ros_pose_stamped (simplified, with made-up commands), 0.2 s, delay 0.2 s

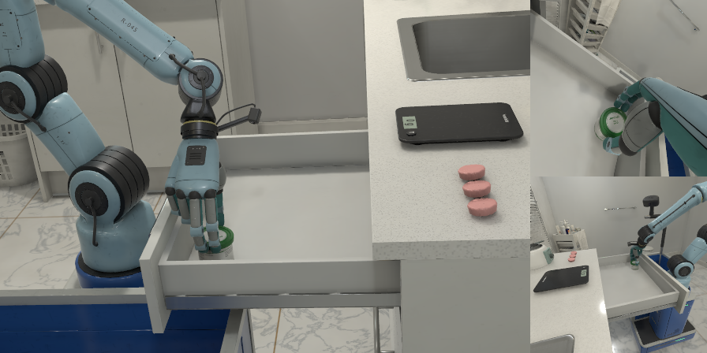R 66 -242 63, 0 0 -100, -100 2 0, 67, tips 18 12 148, 29 97 149, 8 97 149, -12 49 71, -25 48 64. Camera -1082 -517 724, 89 14 -43, 11 -99 -9
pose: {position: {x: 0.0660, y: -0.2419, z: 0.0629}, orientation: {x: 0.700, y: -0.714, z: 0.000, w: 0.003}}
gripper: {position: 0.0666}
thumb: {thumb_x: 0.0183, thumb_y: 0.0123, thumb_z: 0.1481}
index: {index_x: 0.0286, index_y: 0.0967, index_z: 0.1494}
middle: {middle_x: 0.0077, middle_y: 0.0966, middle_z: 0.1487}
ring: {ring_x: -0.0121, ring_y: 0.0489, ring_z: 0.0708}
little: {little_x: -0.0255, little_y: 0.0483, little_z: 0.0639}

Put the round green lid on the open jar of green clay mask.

pose: {position: {x: 0.0663, y: -0.2405, z: 0.0594}, orientation: {x: 0.700, y: -0.714, z: 0.000, w: 0.003}}
gripper: {position: 0.0518}
thumb: {thumb_x: 0.0178, thumb_y: 0.0180, thumb_z: 0.1480}
index: {index_x: 0.0284, index_y: 0.0942, index_z: 0.1494}
middle: {middle_x: 0.0077, middle_y: 0.0943, middle_z: 0.1483}
ring: {ring_x: -0.0124, ring_y: 0.0492, ring_z: 0.0707}
little: {little_x: -0.0248, little_y: 0.0483, little_z: 0.0637}
